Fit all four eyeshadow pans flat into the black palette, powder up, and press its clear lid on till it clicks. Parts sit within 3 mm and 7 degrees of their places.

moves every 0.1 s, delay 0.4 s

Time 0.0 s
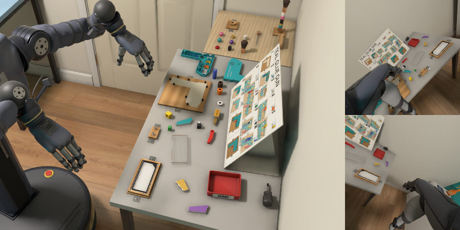C547 R424712413500600500588500452096t515488623i521606624m504606625r487607622l472604602e369679352 L465717515500600500412500548096t515512623i521394624m504394625r487393622l472396602e421719585

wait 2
Li501500500r500511501l500502501
Li502500500m501500500r500542494l502524507
Li502500500m502500500r502563467l506554496
Lr503551448l507561468
Lr502523457l505539455
Ll501510465
Ll500499484
Lt500499500i501502501m500501500r500499495
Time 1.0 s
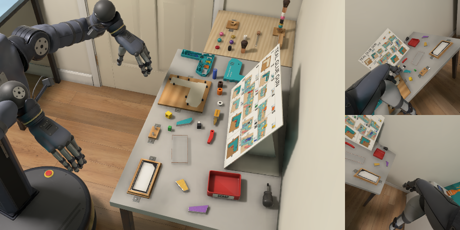C547 R424712413500600500588500452096t515488623i521606624m504606625r487607622l472604602e369679352 L465717515500600500412500548096t515512623i523395624m505394625r488437613l474423609e421719585

L507505498500503500500t500491501i501512501m500509500l501500497
L517513495500509500500t500489501i500514501m500512500
L530522491500515500500t500485501i500512500m500512500
L540530487500520500500t500488500i500510499m500512500
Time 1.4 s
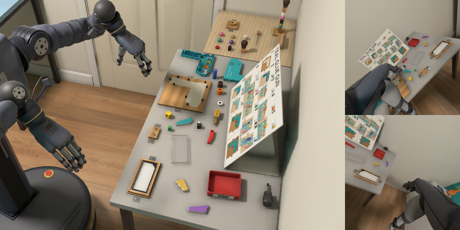C547 R424712413500600500588500452096t515488623i521606624m504606625r487607622l472604602e369679352 L465717515500600500412500548096t515512623i523394624m506394625r490460571l478461564e421719585

L546535485500522499500t500487500i500511500m500512500
L549536485499522499500t500486500i500512500m500512500e519503485
L550536486499521499500t500487500i500512500m500512500e525518473
L550536485499521499500i500505500m500510500
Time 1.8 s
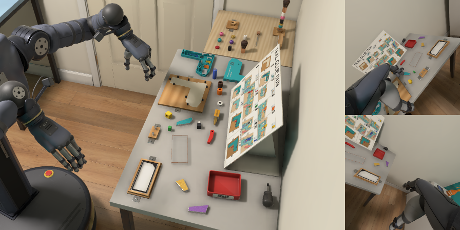C547 R424712413500600500588500452096t515488623i521606624m504606625r487607622l472604602e369679352 L472722513499600500419499558078t515501624i524409626m506405625r490460566l479461560e421719584

L548535484499521499500t500498500i500504500m500505500
L545533484500521499500t500502500i500501500m501500500
L535530487500518499500t500493499i499506499m500504499r500500499l500500499
L522525492500512499500t500498500i500501500m500502500l500500499
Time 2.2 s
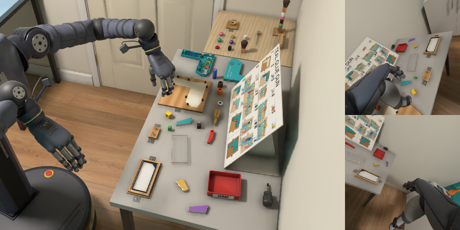C547 R424712413500600500588500452096t515488623i521606624m504606625r487607622l472604602e369679352 L492738507499600500441499581047t515484624i524423625m506420625r490460566l479461560e428721578

L511517496500507499500t501491499i500505500m500505499r500500499
Lt500502500i500498500m500499500r500500501l500500501
Li500498500r500500501
hold
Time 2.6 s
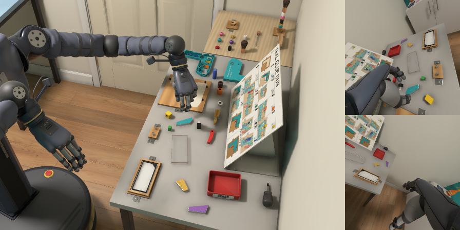C547 R424712413500600500588500452096t515488623i521606624m504606625r487607622l472604602e369679352 L509751501499600500465499593041t515482624i524426625m506425625r490460566l479461560e440728560

hold
hold
hold
hold
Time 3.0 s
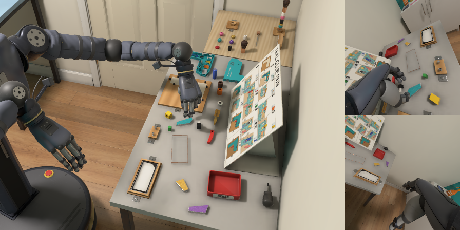C547 R424712413500600500588500452096t515488623i521606624m504606625r487607622l472604602e369679352 L513756499500600500473500596035t515478624i523428625m506428625r490460566l479461560e442729557

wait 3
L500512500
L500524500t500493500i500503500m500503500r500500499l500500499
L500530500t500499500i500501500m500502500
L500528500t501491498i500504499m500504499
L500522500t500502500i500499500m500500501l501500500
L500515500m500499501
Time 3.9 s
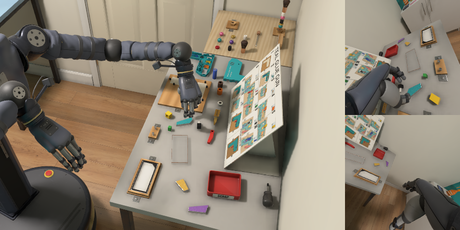C547 R424712413500600500588500452096t515488623i521606624m504606625r487607622l472604602e369679352 L513758500500600500473500596037t515479624i524427625m506427625r490460567l478461560e442730557

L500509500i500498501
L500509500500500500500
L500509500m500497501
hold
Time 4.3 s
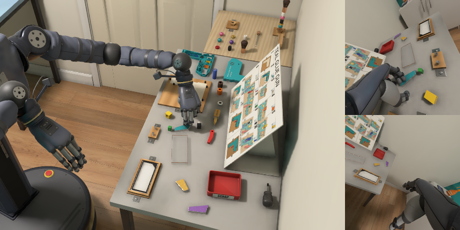C547 R424712413500600500588500452096t515488623i521606624m504606625r487607622l472604602e369679352 L513770500499600500473500596028t516473623i523430625m506430625r490460566l478461559e440734556

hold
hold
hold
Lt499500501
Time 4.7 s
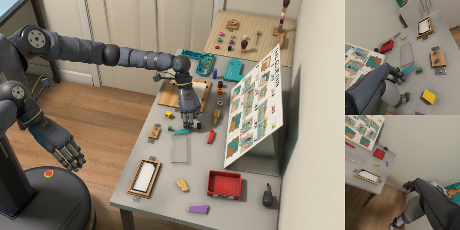C547 R424712413500600500588500452096t515488623i521606624m504606625r487607622l472604602e369679352 L513771500501600499473501596032t515477624i523429625m506431625r490460566l479461559e439735556

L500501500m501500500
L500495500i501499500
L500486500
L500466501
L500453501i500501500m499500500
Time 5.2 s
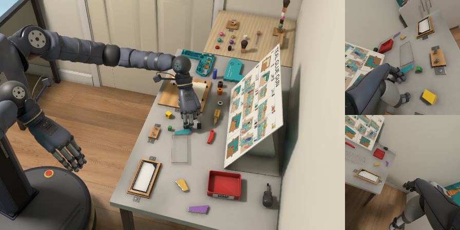C547 R424712413500600500588500452096t515488623i521606624m504606625r487607622l472604602e369679352 L513772499500600500473500596035t515478624i523428626m506428625r490460566l479461559e439735556

L500465500
L499487499
L500499500
hold
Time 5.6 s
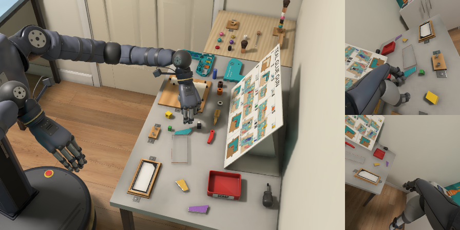C547 R424712413500600500588500452096t515488623i521606624m504606625r487607622l472604602e369679352 L513763500500600500473500596035t514478625i524428626m507428625r490460566l479461559e440732556

hold
hold
L498506492500503500500
L497513484500505500500
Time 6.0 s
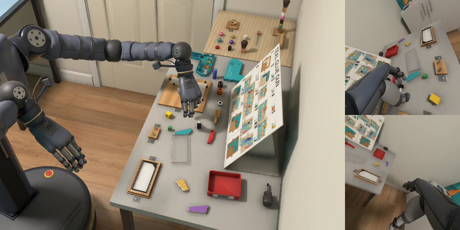C547 R424712413500600500588500452096t515488623i521606624m504606625r487607622l472604602e369679352 L513757500500600500473500596035t514478625i524429626m506428625r490460566l479461559e442729557

L497518480500506500500
L497519479500506500500
L497519484500504500500
L498518490500503500500
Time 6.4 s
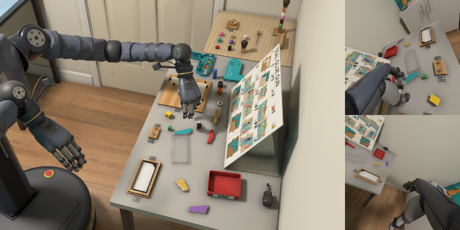C547 R424712413500600500588500452096t515488623i521606624m504606625r487607622l472604602e369679352 L513757499500600500475500597035t514478625i524429626m506428625r490460566l479461559e442730556

L499513496
L500508498
L500504498
L500502496
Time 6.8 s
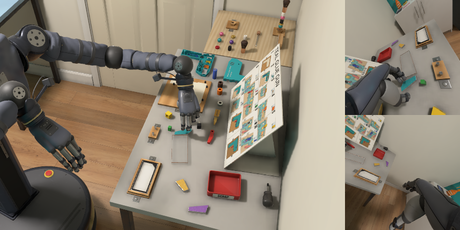C547 R424712413500600500588500452096t515488623i521606624m504606625r487607622l472604602e369679352 L512766490500600500483500598035t514478625i524429626m506428625r490460566l479461559e443733551

L500501495
L501502495t501500499
L501504495
L501506495i499499500
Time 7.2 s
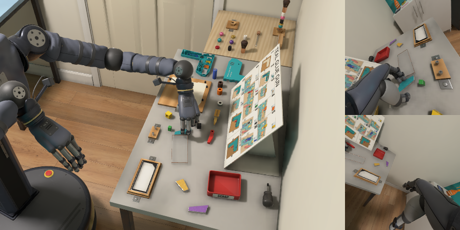C547 R424712413500600500588500452096t515488623i521606624m504606625r487607622l472604602e369679352 L512770489500600500484500599035t514478625i524429626m506428625r490460566l479461559e442735549

L500506497
L500506499i500499500
hold
Lm501499500
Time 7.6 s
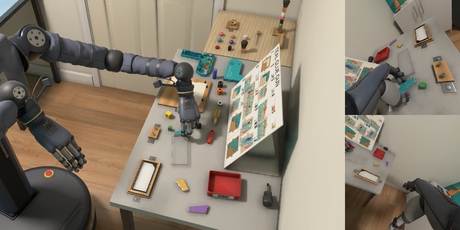C547 R424712413500600500588500452096t515488623i521606624m504606625r487607622l472604602e369679352 L512771487500600500484500599034t515478624i524429625m506428625r490460566l479461559e443735548

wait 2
L499502500t500496501i500505500m500504501
L499503500
Lt500496500i500505500m500505500
L499502500t500493500i500505500m500506500
Li500505500m500506500
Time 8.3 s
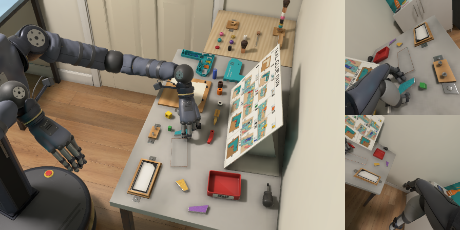C547 R424712413500600500588500452096t515488623i521606624m504606625r487607622l472604602e369679352 L512772486500600499483501599034t515478624i524428625m506429625r490460566l479461559e443736547

Lt500493500i500506500m500506500
Lt500492499i500506500m500506499
Lt500497499i500504500m500501499
Lt501491498i499502499m500503499
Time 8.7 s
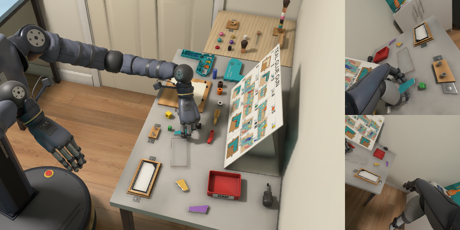C547 R424712413500600500588500452096t515488623i521606624m504606625r487607622l472604602e369679352 L512772486500600500483500599026t515476625i524434626m506434626r490460566l479461559e443736547

Lt501486497i499503498m500505498r500500497l500500498
Lt501485496
Li499504499r500500497l501500497
L501499499t501488497r500500497
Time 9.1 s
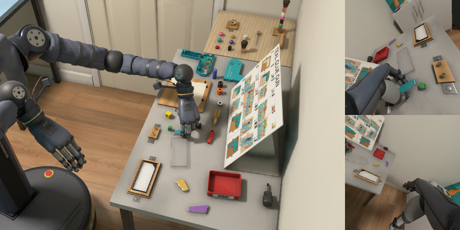C547 R424712413500600500588500452096t515488623i521606624m504606625r487607622l472604602e369679352 L512772486500600500484500599021t514474626i524439626m506438626r490460566l479461559e443736547

L500486499500499500500t501490498i499504499l501499498
L499469499500497500500t501493499i500503499m499504499r500500497l500500498
L496453495500490499500r500499498l500499498
L490447486500481500500l500499499
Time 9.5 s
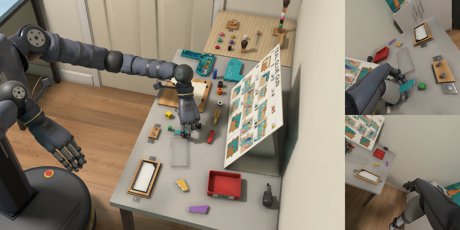C547 R424712413500600500588500452096t515488623i521606624m504606625r487607622l472604602e369679352 L512772486500600500484500599019t515473625i524439625m507438626r490460563l479461557e443736547

L479463468500473500500t500493498m500503498r500499501l500500501
L469485452500468500500t500494499
L463498443500465501500i500502500m500503499r500500502l500501502
L462500442499464501500
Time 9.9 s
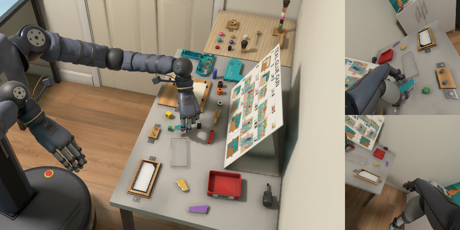C547 R424712413500600500588500452096t515488623i521606624m504606625r487607622l472604602e369679352 L512764486500600500480500598020t515473625i524438626m506437626r490460560l479460555e444733549

L462500442499463500500r500500502
L464502444500463500500l501500501
L471513453500465500500t500495499
L479527465500470500500
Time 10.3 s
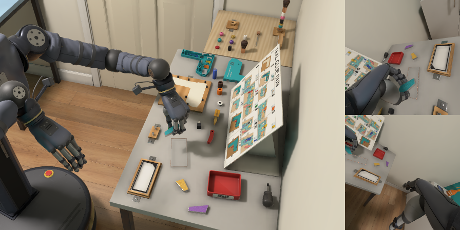C547 R424712413500600500588500452096t515488623i521606624m504606625r487607622l472604602e369679352 L500751468500600501437499578020t515473625i524438626m506437626r490459561l479460555e444736546

L489534482500481500500
L496531495500492500500i499502499
L500518501
L500506501
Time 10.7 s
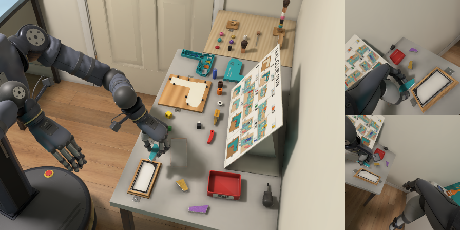C547 R424712413500600500588500452096t515488623i521606624m504606625r487607622l472604602e369679352 L484753445500600500407500536020t515473625i524438626m506437626r490459563l479461557e444743523

L500501500500500500500
hold
hold
hold
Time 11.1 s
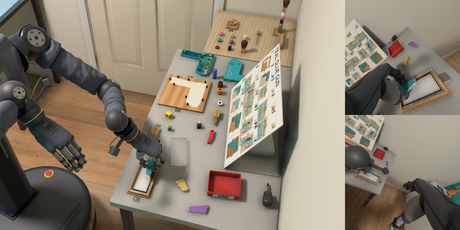C547 R424712413500600500588500452096t515488623i521606624m504606625r487607622l472604602e369679352 L481765440500600500402500519020t515473625i524438626m506437626r490459563l479461557e439748517

L499502501500500499500
L498505500500501499500
L498506500501501499500
L499506500
L500505500
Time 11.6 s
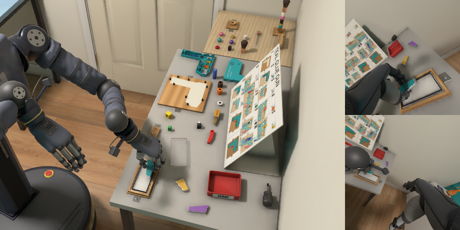C547 R424712413500600500588500452096t515488623i521606624m504606625r487607622l472604602e369679352 L481765440500600500402500519020t515473625i524438626m506437626r490459563l479461557e439748517

L500503500l500500501
hold
hold
Lt500497500i500501500m500502500
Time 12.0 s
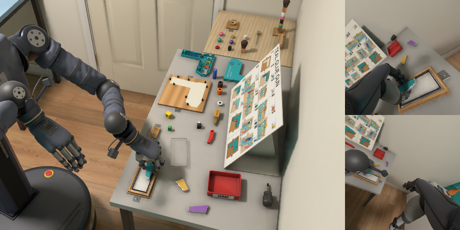C547 R424712413500600500588500452096t515488623i521606624m504606625r487607622l472604602e369679352 L481768440501600501402501519020t515473625i524438626m506437626r490459563l479461557e438749518

Lt500501500i500501500m500501500l500500499
Lt500501500i500498500m500498500
Lt500502500i500497500m500497500
Lt500503500i500495500m500495500
Li500494500m500493500r500500501l500500501
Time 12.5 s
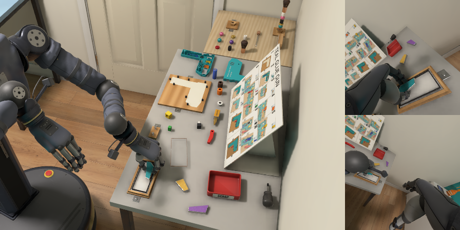C547 R424712413500600500588500452096t515488623i521606624m504606625r487607622l472604602e369679352 L481768440501600501402501519021t515474625i524438626m506437626r490459563l479461558e438750518

Lt500501499m500495499r500500502l500500502
Lt500499499m500498499
Lm500501499
Lt500499500m500501500r500501501l501500501
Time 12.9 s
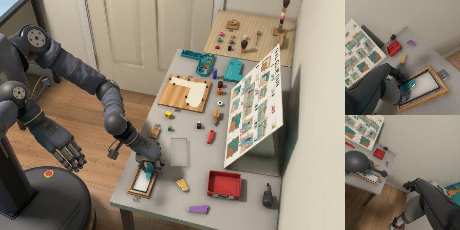C547 R424712413500600500588500452096t515488623i521606624m504606625r487607622l472604602e369679352 L481769440501600501402501519028t515477625i524434626m506433626r490459563l479461557e438750518

L501500500i500501500
L503499500t500499500
L504498500
L504499500
L504500500
L503500501
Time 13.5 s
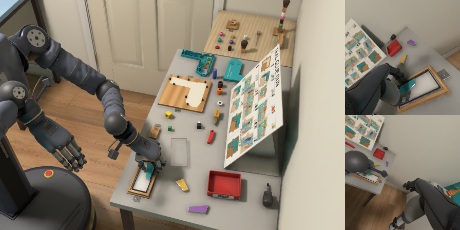C547 R424712413500600500588500452096t515488623i521606624m504606625r487607622l472604602e369679352 L481769440501600501402501519030t515476625i524431626m506431625r490460565l479461559e438750518

L500499502
L497499502
L496496501
L497491500
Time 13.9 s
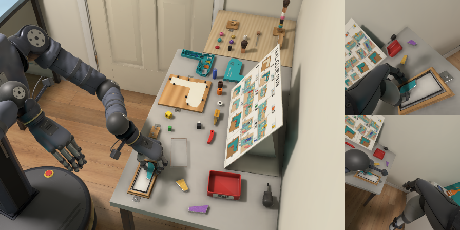C547 R424712413500600500588500452096t515488623i521606624m504606625r487607622l472604602e369679352 L483768440501600501402501519029t515476625i524432626m506431625r490460566l479461559e438749518

L503485502
L513480508
L517481511
L514488509
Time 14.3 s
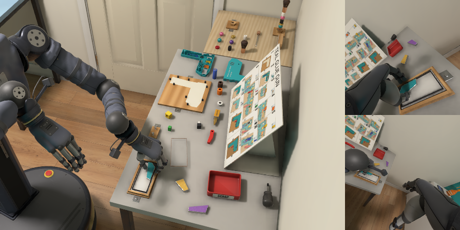C547 R424712413500600500588500452096t515488623i521606624m504606625r487607622l472604602e369679352 L482768441501600501402501519029t515476625i524432626m506431625r490460566l479461559e438749518

L507495505
L503498502
hold
hold
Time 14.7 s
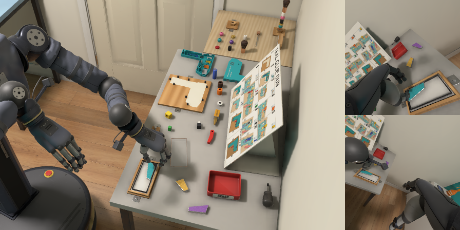C547 R424712413500600500588500452096t515488623i521606624m504606625r487607622l472604602e369679352 L486760443501600501402501519029t515475625i524432626m506431625r490460566l479461559e441746519

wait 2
Lt500501500i500498500m500501500
Lt500508502i499489502m499508496
Lt500521501i497476501m499522478
Lt500530499i495472499m500523461
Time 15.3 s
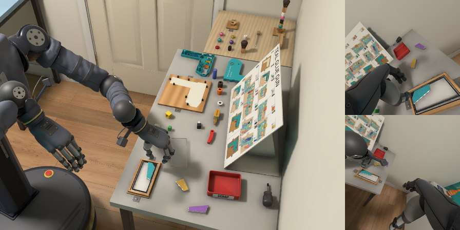C547 R424712413500600500588500452096t515488623i521606624m504606625r487607622l472604602e369679352 L488759445501600501402501519029t515475625i524432626m506431625r490460566l479461559e442745519

Lt501528497i495475496m501514461
Lt500518497i494485497m501502475
Lt500508498m500501490
Lm500501494
hold
